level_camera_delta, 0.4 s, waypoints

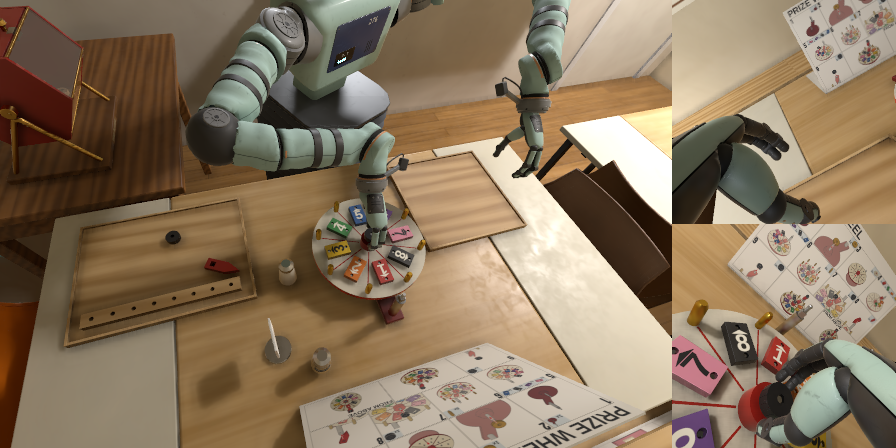R 124 608 378, 0 100 0, 11 0 -99, 40, tips 9 12 104, 18 65 105, 3 64 105. L 435 514 528, -27 96 -13, -40 1 92, 57, tips 13 -4 104, 18 -74 105, 4 -74 105. Base. Camera 706, 5 83 55, 100 -7 0

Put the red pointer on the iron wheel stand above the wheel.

R500497501500500500504t503499500i500503500m501502500 L500500500500500500501t500500500i500500500m500500500 B500500500
